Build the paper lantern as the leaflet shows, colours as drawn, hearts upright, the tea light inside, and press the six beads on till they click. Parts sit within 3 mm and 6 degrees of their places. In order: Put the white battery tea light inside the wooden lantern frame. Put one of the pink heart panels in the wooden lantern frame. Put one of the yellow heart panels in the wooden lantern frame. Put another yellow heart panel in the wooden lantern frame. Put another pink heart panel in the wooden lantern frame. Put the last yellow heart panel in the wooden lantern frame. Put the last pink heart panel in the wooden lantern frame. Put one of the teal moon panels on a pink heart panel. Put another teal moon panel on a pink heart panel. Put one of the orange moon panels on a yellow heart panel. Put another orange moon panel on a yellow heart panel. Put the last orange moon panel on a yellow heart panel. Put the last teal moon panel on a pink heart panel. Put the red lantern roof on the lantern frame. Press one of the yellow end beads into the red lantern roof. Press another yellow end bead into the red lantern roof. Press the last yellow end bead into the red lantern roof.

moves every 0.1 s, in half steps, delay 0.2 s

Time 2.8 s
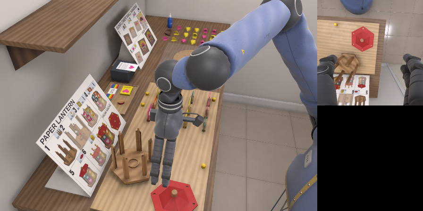C540 R509652377499600500474499403152t500408677i515590678m485590678e594576450

hold
R502492498e496496498
R502484498e496488498
R502474498e496480498
R504468498e496474498
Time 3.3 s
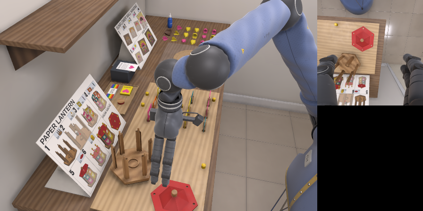C540 R509650377500600499474499403152t500408677i515590678m485590678e594575450

R502460498e496466498
R502454500e498460496
R502448500e502458492
R502448498e501458490
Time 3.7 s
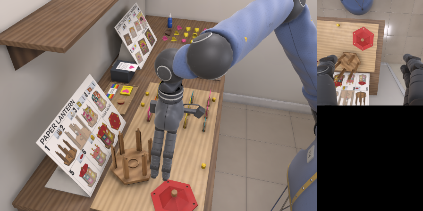C540 R509642377499600499474499403152t500408677i515590678m485590678e594567450

R502454498e498460494
R502456498e496462496
R502460498e494464498
R504458498e496462498
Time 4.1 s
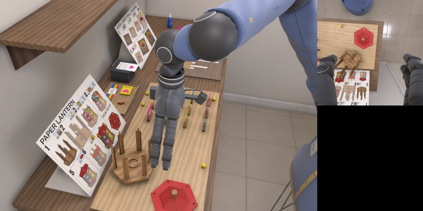C540 R509632378499600499474499403152t500408677i515590678m485590678e595558449

R504458498e498462498
R502458498e496462498
R502456498e496462498
R502458498e496462498
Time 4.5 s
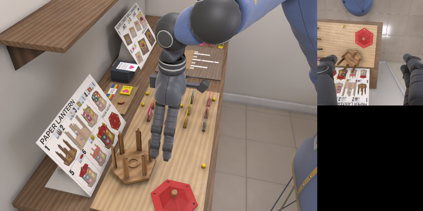C540 R509623377499600499474499403152t500408677i515590678m485590678e595549449

R502458498e496462500
R502456500e496462498
R504456500e496462498
R504460498e496462498
